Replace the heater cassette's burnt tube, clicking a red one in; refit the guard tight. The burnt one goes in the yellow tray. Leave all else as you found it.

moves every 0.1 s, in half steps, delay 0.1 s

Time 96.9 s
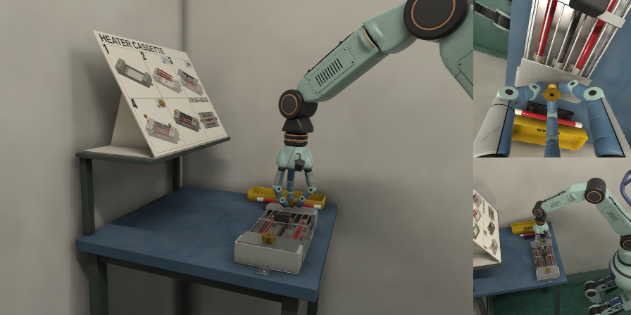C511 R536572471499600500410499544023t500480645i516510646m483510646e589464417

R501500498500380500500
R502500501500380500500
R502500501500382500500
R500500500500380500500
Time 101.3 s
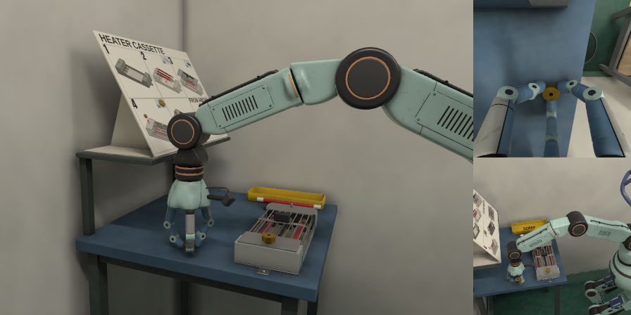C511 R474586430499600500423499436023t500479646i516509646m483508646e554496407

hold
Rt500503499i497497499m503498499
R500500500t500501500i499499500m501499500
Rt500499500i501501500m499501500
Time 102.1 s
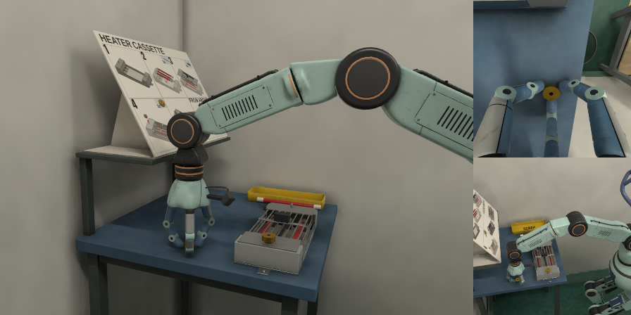C511 R474585430500600500421500439031t500475646i519511646m480511646e554496407

R500434500500558500500
R503416499500578500500
R512420496500588500500i502501500
R522436493498592499500
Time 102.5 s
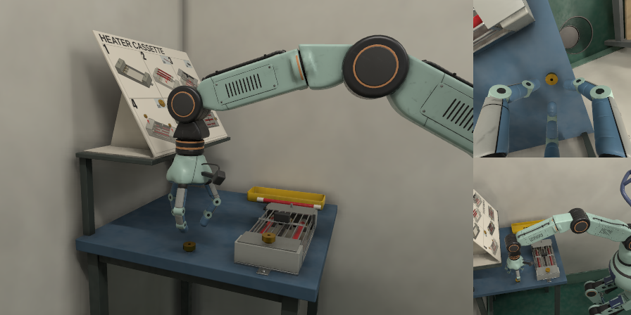C511 R475570430499600500402499482044t500470646i525515646m474515646e556491406

R532458488498592499500
R543474483500594500500
R552488480500594500500
R557498480498594499500
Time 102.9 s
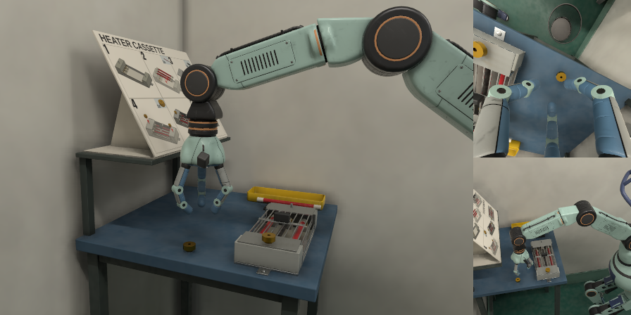C511 R482562427499600500413499549045t500470646i526515646m474515646e563481404

R559502480498596499500t500504499i496497499m505497499
R559504480499594497500t500499500i501500500m500500501
R558504479501592498500t500503499i496498499m504498499
R558504479500594500500t500499501i501501501m498501501
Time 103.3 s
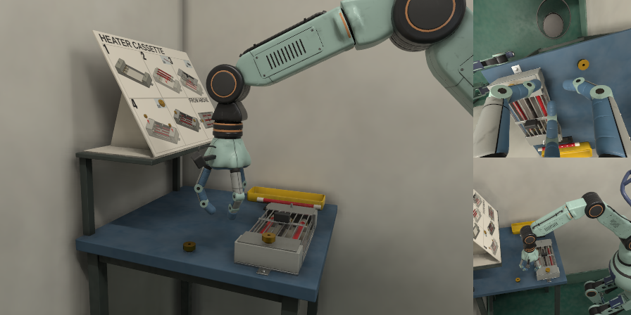C511 R495563423500600500466500594042t500471646i525514646m475514646e573470401

R559502477500596500500
R561502478498594499500
R557502480498590499500
R550502483501582498500
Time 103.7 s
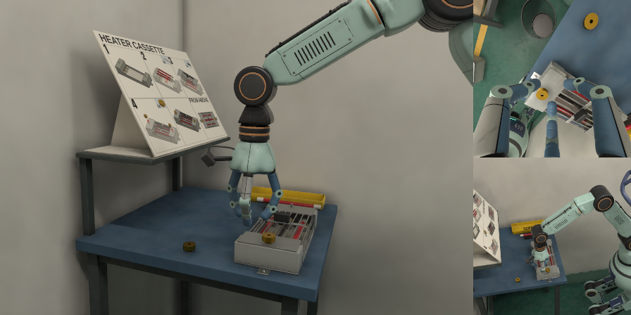C511 R508563418499600500535500594043t500470647i525515647m474515647e582462398

R538502487501562498500
R526502491498540499500
R512502496498520499500
hold
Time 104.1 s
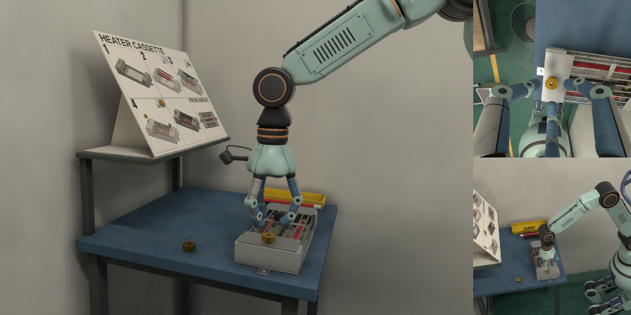C511 R515563415500600500570500572043t500470647i526515647m474515647e588457397

hold
R500500500500500500500
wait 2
R501512498
R501524498m501500500
